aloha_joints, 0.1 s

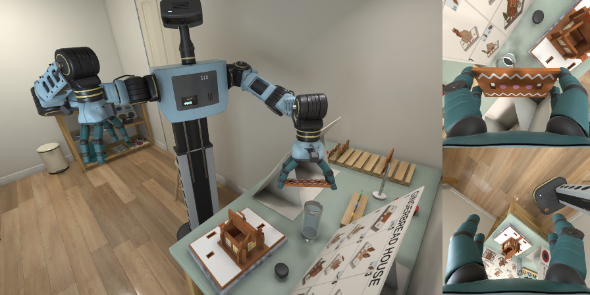R joints 107 82 -83 115 103 -111 -114, 383 -362 362, 0 0 -100, -86 50 0, 112, tips 19 -66 131, 19 66 131, -19 66 131, -19 -66 131. L joints 68 11 -45 54 -133 98 -96, 633 130 212, 12 -6 -99, -57 -82 -2, 112, tips 19 71 128, 19 -71 128, -19 -69 129, -19 68 130. Torso joints 810. Base. Camera 1006 -277 606, -82 34 -45, 42 91 -8
[1.195, 0.185, -0.788, 0.939, -2.318, 1.718, -1.682, 1.00, 0.019, 0.071, 0.128, 0.019, -0.071, 0.128, -0.019, -0.069, 0.129, -0.019, 0.068, 0.130, 1.869, 1.423, -1.445, 2.008, 1.795, -1.930, -1.986, 1.00, 0.019, -0.066, 0.131, 0.019, 0.066, 0.131, -0.019, 0.066, 0.131, -0.019, -0.066, 0.131, 0.810, 0.000, 0.000, 0.000]

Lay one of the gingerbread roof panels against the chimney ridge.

[1.088, 0.176, -0.800, 1.140, -2.242, 1.681, -1.984, 0.99, 0.019, 0.066, 0.129, 0.019, -0.063, 0.131, -0.019, -0.062, 0.132, -0.019, 0.060, 0.133, 1.869, 1.422, -1.445, 2.009, 1.796, -1.929, -1.984, 1.00, 0.019, -0.066, 0.131, 0.019, 0.066, 0.131, -0.019, 0.066, 0.131, -0.019, -0.066, 0.131, 0.810, 0.000, 0.000, 0.000]
